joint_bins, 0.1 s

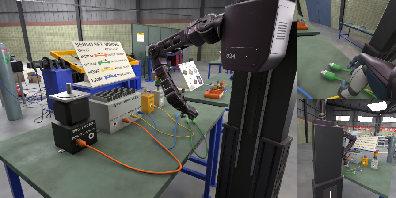R joints 34 74 -118 115 -107 53 94, -10 -323 58, -31 -37 -87, -76 65 0, 21, tips 13 16 90, 14 63 91, 5 37 62, -8 34 55, -18 33 50. Torso joints 867. Base. Camera 754 335 471, -56 -77 -29, -81 59 -1

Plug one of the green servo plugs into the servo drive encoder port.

122 126 126 118 130 119 120 53 128 128 128 128 128 128 127 128 129 128 128 130 128 128 128 128 128 128 128
